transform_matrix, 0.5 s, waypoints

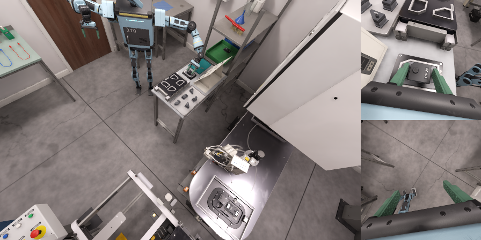R 279 -394 315, 28 0 -96, -1 -100 0, 110. L 375 608 51, 49 -50 -71, -71 -70 -1, 59. Base. Camera 1675 254 1337, -45 14 -88, 5 99 14
right matrix: 0.959 -0.007 0.284 0.279 -0.007 -1.000 -0.003 -0.394 0.284 0.001 -0.959 0.315; gripper: 0.110
left matrix: 0.494 -0.715 0.495 0.375 -0.515 -0.699 -0.496 0.608 0.700 -0.009 -0.714 0.051; gripper: 0.059
base: 0.000 0.000 0.000

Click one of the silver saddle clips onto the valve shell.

right matrix: 0.959 -0.006 0.285 0.279 -0.006 -1.000 -0.002 -0.394 0.285 0.000 -0.959 0.314
left matrix: 0.497 -0.718 0.488 0.359 -0.517 -0.696 -0.499 0.635 0.697 -0.005 -0.717 0.086; gripper: 0.052
